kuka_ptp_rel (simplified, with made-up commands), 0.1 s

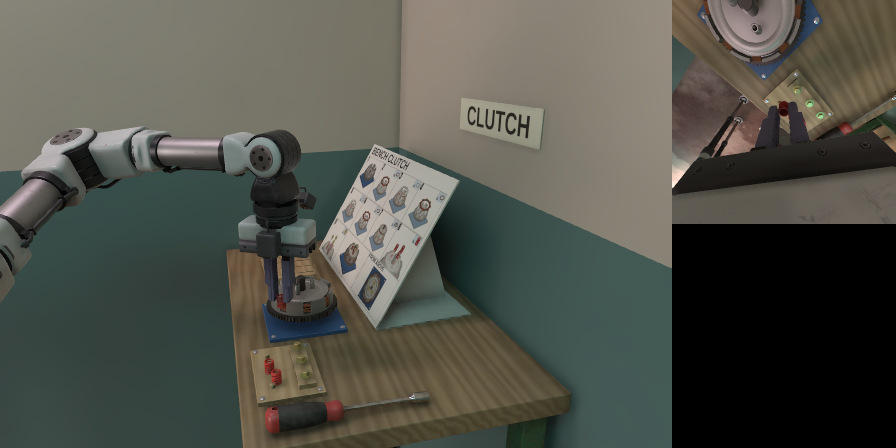R joints -56 109 80 111 69 92 -97, 679 -27 112, -1 0 -100, 63 -78 0, 14. Torso joints 570. Base. Camera 345 -682 464, 53 79 -31, 82 -57 -2

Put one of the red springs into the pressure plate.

PTP_REL {A1 0.13, A2 -0.22, A3 0.54, A4 -3.79, A5 0.62, A6 0.93, A7 3.63}
GRIP(0.1)
